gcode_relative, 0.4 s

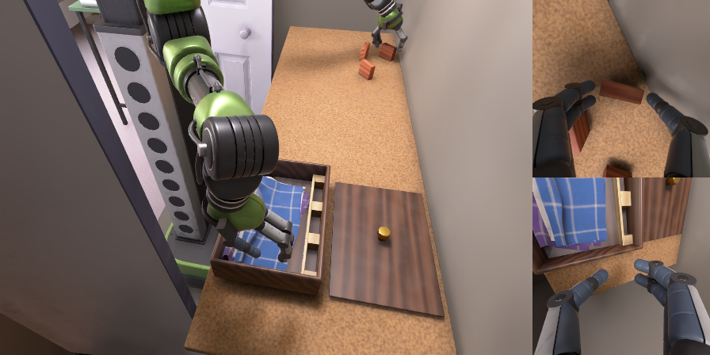R 302 -496 973, 44 1 -90, 90 0 44, 36, tips 0 -27 146, 12 26 146, -12 26 147. L 585 548 879, 22 27 -94, 85 -52 5, 71, tips 0 45 146, 12 -44 147, -12 -43 146. Base. Camera 354 -759 1451, -14 66 -74, 98 20 0

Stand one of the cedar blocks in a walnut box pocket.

T1 G91 G1 X0.0 Y0.0 Z0.0 A0.0 B0.0 C0.0 S36.0
T2 G91 G1 X-0.4 Y-0.1 Z-2.3 A0.0 B0.0 C0.0 S71.8
